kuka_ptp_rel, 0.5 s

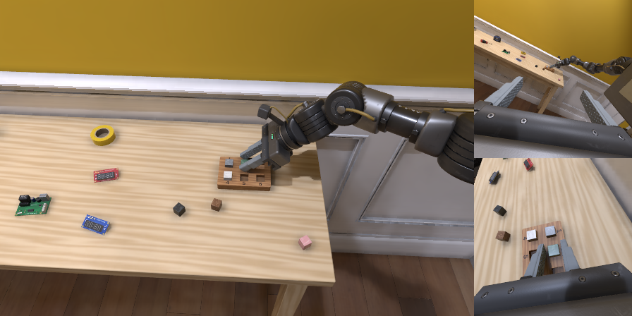R joints -19 68 25 69 -48 5 -125, 444 -758 34, 71 0 -70, 0 -100 0, 29. L joints 33 42 -18 121 -55 22 -102, 451 115 268, 5 -100 -7, -97 -7 22, 110. Torso joints 708. Camera 444 -229 672, 3 -64 -76, -100 -5 1

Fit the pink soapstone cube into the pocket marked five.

R: PTP_REL {A1 -3.03, A2 0.87, A3 4.40, A4 2.19, A5 -2.13, A6 0.03, A7 0.89}
R: GRIP(39.9)
L: PTP_REL {A1 -0.09, A2 0.11, A3 0.13, A4 0.12, A5 0.06, A6 0.09, A7 0.07}
